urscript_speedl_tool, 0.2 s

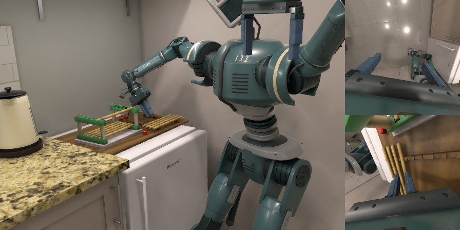R -130 464 1706, 47 81 -35, -65 58 49, 15. L 191 81 741, 0 100 0, -56 0 83, 110. Base. Camera 535, -1 27 96, 100 4 0

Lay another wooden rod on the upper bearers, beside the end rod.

speedl(in_tool([-0.008, 0.032, 0.048, 0.05, 0.02, -0.01]), a=5) # right
rq_move(221) # right
speedl(in_tool([0.000, 0.000, 0.000, 0.00, 0.00, 0.00]), a=5) # left
rq_move(0) # left
set_base([0.000, 0.000, 0.00])
